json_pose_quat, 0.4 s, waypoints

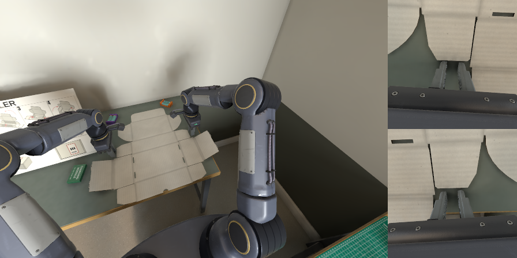R 556 -200 15, 0 0 -100, 100 5 0, 20. L 559 195 13, 0 0 -100, -100 6 0, 20. Base. Camera 49 -28 615, 64 -23 -74, -34 -94 0
{"right": {"position": [0.556, -0.200, 0.015], "rotation": [0.002, -0.689, -0.725, 0.000], "gripper": 0.020}, "left": {"position": [0.559, 0.195, 0.013], "rotation": [0.000, -0.686, 0.728, -0.001], "gripper": 0.020}, "base": [0.000, 0.000, 0.000]}

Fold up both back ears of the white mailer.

{"right": {"position": [0.556, -0.193, 0.013], "rotation": [0.000, -0.688, -0.726, 0.000]}, "left": {"position": [0.559, 0.189, 0.012]}}
